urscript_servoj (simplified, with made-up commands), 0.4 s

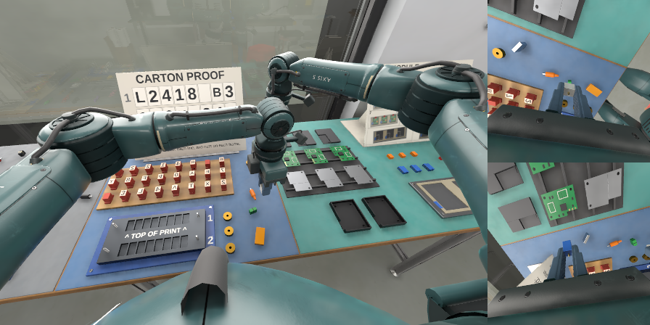R joints 94 26 -99 65 -83 82 -50, 590 -168 929, 3 5 -100, -100 4 -3, 14. L joints 85 -4 -91 79 85 -89 0, 411 -109 900, 1 1 -100, -99 -11 -1, 19. Torso joints 372. Base. Head -8 45. Camera 110 -12 1303, 70 -10 -71, -14 -99 0
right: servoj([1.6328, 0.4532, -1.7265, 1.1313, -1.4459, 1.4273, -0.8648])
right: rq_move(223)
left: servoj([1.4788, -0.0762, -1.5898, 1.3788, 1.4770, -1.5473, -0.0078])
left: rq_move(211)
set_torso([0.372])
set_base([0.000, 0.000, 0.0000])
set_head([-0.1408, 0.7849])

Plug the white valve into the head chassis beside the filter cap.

right: servoj([1.6499, 0.4339, -1.7398, 1.1303, -1.4502, 1.4776, -0.8945])
right: rq_move(255)
left: servoj([1.5021, 0.2052, -1.5481, 1.8190, 1.5092, -1.6045, 0.0667])
left: rq_move(255)
set_base([0.000, 0.000, 0.0001])
